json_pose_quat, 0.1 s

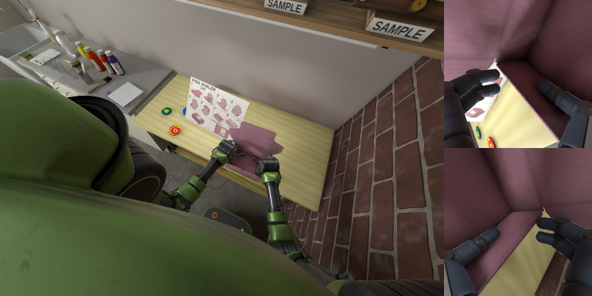R 520 -55 61, 72 -11 -69, 65 -27 71, 51, tips 0 -35 131, 12 33 132, -12 33 132. L 514 166 60, 71 14 -69, -63 -31 -71, 52, tips 0 36 134, 12 -33 132, -12 -33 132. Base. Camera 90 29 916, 42 21 -89, 45 -90 0
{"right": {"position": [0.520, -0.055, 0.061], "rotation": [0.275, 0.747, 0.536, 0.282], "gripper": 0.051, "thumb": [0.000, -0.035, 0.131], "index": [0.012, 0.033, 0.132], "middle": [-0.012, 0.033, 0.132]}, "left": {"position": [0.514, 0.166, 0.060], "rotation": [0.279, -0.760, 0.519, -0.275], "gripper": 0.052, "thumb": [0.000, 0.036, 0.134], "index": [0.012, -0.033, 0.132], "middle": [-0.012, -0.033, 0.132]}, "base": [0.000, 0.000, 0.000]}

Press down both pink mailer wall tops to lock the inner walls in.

{"right": {"position": [0.520, -0.064, 0.055], "rotation": [0.284, 0.746, 0.536, 0.275], "gripper": 0.036, "thumb": [0.000, -0.026, 0.129]}, "left": {"position": [0.513, 0.174, 0.055], "rotation": [0.289, -0.759, 0.520, -0.265], "gripper": 0.036, "thumb": [0.000, 0.030, 0.132]}}
